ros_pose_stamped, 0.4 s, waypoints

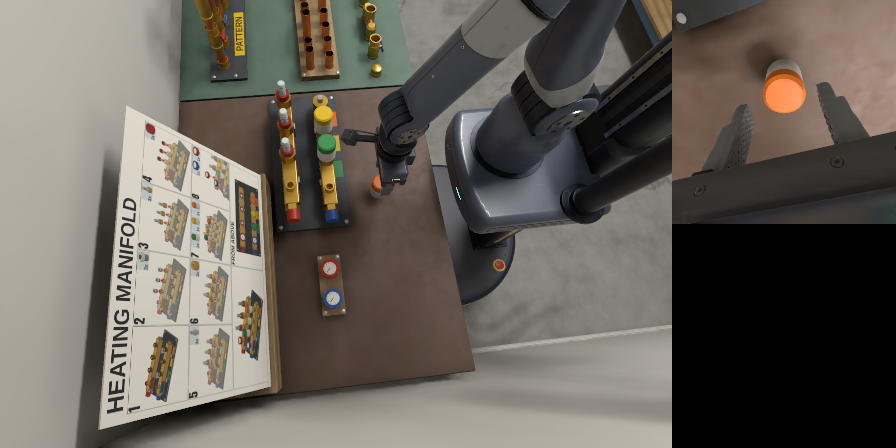R 341 37 77, -1 0 -100, -1 -100 0, 58. Base. Camera 507 369 801, -6 -31 -95, -99 12 3
pose: {position: {x: 0.3410, y: 0.0366, z: 0.0769}, orientation: {x: 1.000, y: -0.005, z: -0.005, w: 0.000}}
gripper: {position: 0.0580}
base: {forward: 0.0000, left: 0.0000, turn_left: 0.000}

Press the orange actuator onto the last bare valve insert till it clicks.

pose: {position: {x: 0.3411, y: 0.0359, z: 0.0616}, orientation: {x: 1.000, y: -0.005, z: -0.005, w: 0.000}}
base: {forward: -0.0002, left: 0.0000, turn_left: 0.000}
